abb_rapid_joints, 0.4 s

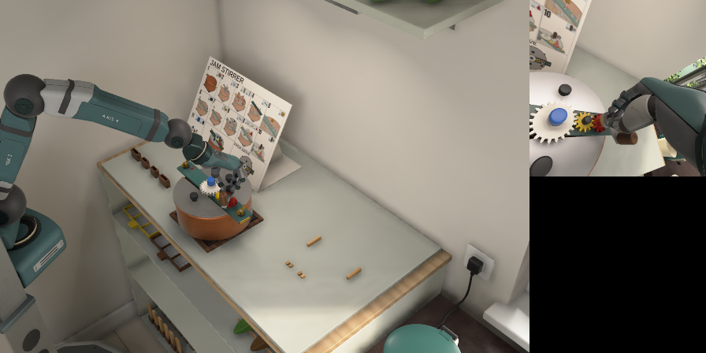R joints 55 19 102 21 0, 412 -469 195, 1 -1 -100, 58 -82 1, 8, tips 15 34 125, 24 56 126, 6 58 126. Torso joints 624. Base. Camera -647 -1158 1270, 68 37 -64, 45 -89 -4
MoveAbsJ [54.6,19.5,102.0,20.9,0.1], vmax, fine, tool0;
g_MoveTo 7.9;
Set_thumb [15.5,34.3,125.0];
Set_index [23.8,56.5,125.8];
Set_middle [6.5,57.9,125.7];
Set_torso [624.5];
Set_base [0.0,0.0,0.0];

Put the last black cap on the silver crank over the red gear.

g_MoveTo 29.7;
Set_thumb [15.3,21.9,124.2];
Set_index [25.0,71.0,125.0];
Set_middle [6.5,71.0,124.8];
